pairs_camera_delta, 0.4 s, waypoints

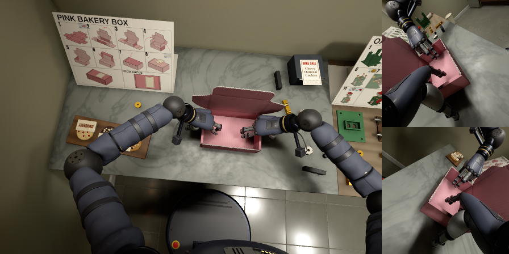R 265 34 926, -1 26 96, -100 -10 1, 96, tips 15 -12 123, 23 104 125, 7 106 125, -10 41 66, -21 40 59. L 46 11 929, -2 26 97, -100 -9 1, 96, tips 15 12 123, 23 -101 126, 7 -106 125, -10 -40 66, -21 -39 59. Base. Camera 947, 1 -26 -97

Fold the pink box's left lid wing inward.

R: position x=-2 y=+8 z=-45 rotation rx=+0.1 ry=+0.1 rz=+0.5 thumb thumb_x=+0 thumb_y=+0 thumb_z=+0 index index_x=+0 index_y=+1 index_z=+0 middle middle_x=+0 middle_y=-1 middle_z=+0 ring ring_x=+0 ring_y=+0 ring_z=+0 little little_x=-1 little_y=+0 little_z=-1 | L: position x=-16 y=-12 z=-45 rotation rx=-0.4 ry=+0.8 rz=-0.7 thumb thumb_x=+0 thumb_y=+0 thumb_z=+0 index index_x=+0 index_y=-4 index_z=-2 middle middle_x=+0 middle_y=+0 middle_z=+0 ring ring_x=+0 ring_y=+0 ring_z=+0 little little_x=+0 little_y=+0 little_z=+0 | base forward=+0 left=+0 turn_left=+0.0
